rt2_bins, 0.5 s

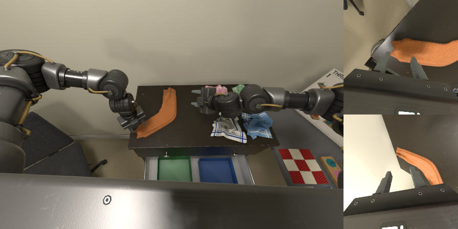R 550 -91 549, 64 49 -59, -66 -4 -75, 49. L 427 189 452, 4 -6 -100, 59 -80 7, 55. Base. Camera 120 3 1051, 54 2 -84, 4 -100 0

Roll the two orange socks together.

0 121 125 133 118 97 171 141 128 128 107 128 128 128 127 128 128 128
